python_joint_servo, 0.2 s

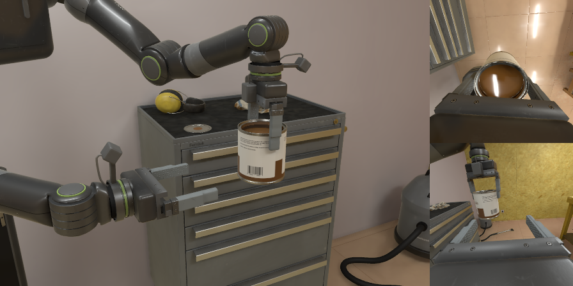R joints 17 -5 72 88 -50 -92, 612 -3 97, 57 82 0, 82 -57 0, 110. L joints 54 7 57 10 -109 53, 668 190 133, 0 0 -100, 69 -72 0, 101. Torso joints 915. Camera 932 -539 395, -43 83 -34, 89 46 -1
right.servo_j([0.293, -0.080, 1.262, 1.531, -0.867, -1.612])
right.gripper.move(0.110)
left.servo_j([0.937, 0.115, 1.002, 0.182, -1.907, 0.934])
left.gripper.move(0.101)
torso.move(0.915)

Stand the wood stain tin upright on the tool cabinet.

right.servo_j([0.282, -0.071, 1.277, 1.541, -0.875, -1.611])
left.servo_j([0.884, 0.215, 1.085, 0.245, -1.949, 0.884])
left.gripper.move(0.086)
